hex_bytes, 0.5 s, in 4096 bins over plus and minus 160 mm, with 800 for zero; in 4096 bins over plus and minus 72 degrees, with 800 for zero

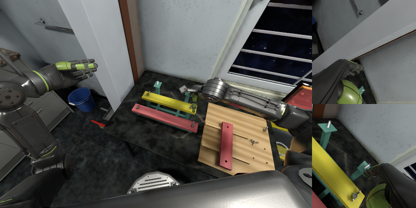R 198 485 394, 0 100 1, 10 -1 99, 94, tips 15 -10 124, 22 104 125, 4 94 126, -10 40 66, -21 39 60. L -217 230 352, 87 11 49, 49 -40 -78, 96, tips 15 12 123, 21 -106 124, 4 -106 125, -13 -107 122, -28 -104 102. Base. Head -8 52. Camera 662, 0 79 61, 100 0 0

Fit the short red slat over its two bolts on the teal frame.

78679E7978007F27F219080188380980D78780A8037B5802800800800800800800800800800800800800000800800800800800800800800800800800800800800800800800800800800
